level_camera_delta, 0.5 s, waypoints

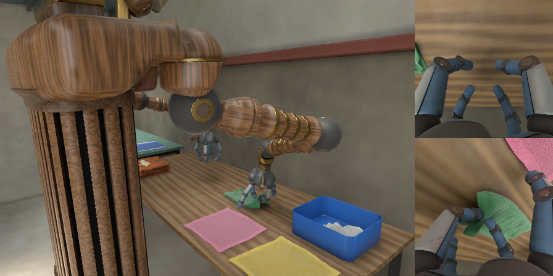R 230 611 1282, -13 97 19, -53 -23 81, 4, tips 0 -13 175, 115 0 177, 2 10 174, -116 0 177. L -12 500 1647, 0 100 0, -98 0 22, 70, tips 0 45 179, 45 0 179, 0 -45 179, -45 0 179. Base. Camera 649, -1 22 98, 100 4 0

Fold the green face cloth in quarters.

R485463524496500497496t500511493i501500500m498482488r500500500 L500500500500500500501t500500500i500500500m500500500r500500500 B500500500
